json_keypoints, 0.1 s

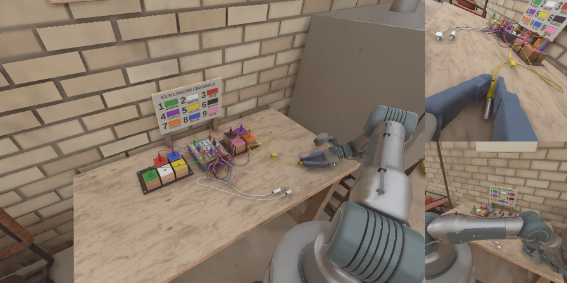R 416 -429 20, 55 75 -37, 83 -55 11, 10. Base. Camera 45 324 760, 66 -40 -64, -54 -84 -3
{"arm": {"points": [349.9, -518.7, 64.7, 403.7, -420.9, 18.1, 428.4, -437.5, 21.5]}, "base": [0.0, 0.0, 0.000]}

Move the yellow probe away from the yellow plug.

{"arm": {"points": [349.8, -519.7, 65.0, 398.4, -418.5, 17.7, 433.2, -441.7, 22.4]}}
